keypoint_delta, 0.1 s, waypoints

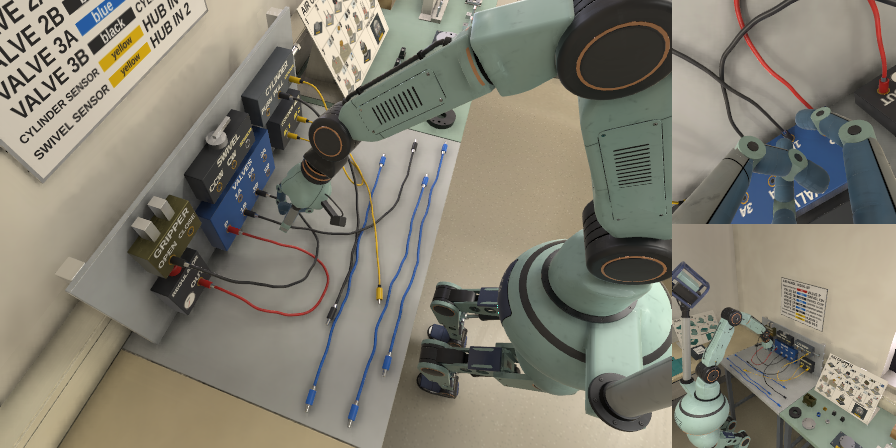R -89 658 409, -39 92 -6, -91 -39 -16, 31, tips 0 28 102, 18 11 147, -18 11 147. Base. Camera 787, 1 86 51, 100 -1 0

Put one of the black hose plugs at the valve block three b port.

R519497486502500489513505477t500500500i500501500m499501500 B499500500
